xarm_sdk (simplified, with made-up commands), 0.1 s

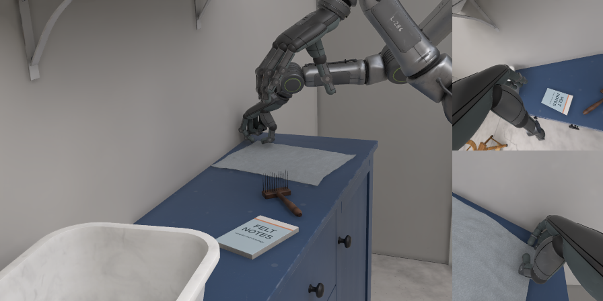R 650 -656 6, 0 0 -100, 73 -68 0, 11, tips 21 35 128, 21 77 129, 7 51 89, -12 48 79, -25 46 71. L 709 26 330, 0 0 -100, -100 0 0, 114, tips 18 13 147, 25 -124 148, 5 -124 149, -15 -125 145, -33 -123 122. Camera 1033 1193 608, -14 -94 -31, -98 17 -6
right.set_servo_cartesian([650.3, -655.6, 6.0, -179.9, -0.1, 46.8])
right.set_gripper_position(86)
right.move_thumb(20.8, 34.9, 128.0)
right.move_index(21.1, 76.9, 129.4)
right.move_middle(7.3, 51.5, 88.6)
right.move_ring(-11.7, 47.8, 78.6)
right.move_little(-25.3, 46.4, 71.0)
left.set_servo_cartesian([708.6, 26.2, 329.7, 179.9, 0.1, -90.0])
left.set_gripper_position(850)
left.move_thumb(17.9, 12.6, 147.0)
left.move_index(25.1, -124.1, 148.4)
left.move_middle(4.8, -124.5, 149.1)
left.move_ring(-14.9, -125.3, 144.6)
left.move_little(-33.4, -123.0, 122.4)

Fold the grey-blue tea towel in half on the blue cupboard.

right.set_servo_cartesian([649.7, -655.4, 3.2, -179.9, -0.1, 46.8])
right.set_gripper_position(87)
right.move_thumb(20.7, 34.5, 128.1)
right.move_index(21.0, 77.1, 129.5)
right.move_middle(7.2, 51.5, 88.7)
right.move_ring(-11.7, 47.7, 78.6)
right.move_little(-25.0, 46.4, 71.2)
left.set_servo_cartesian([708.7, 26.2, 329.7, 179.9, 0.1, -90.0])
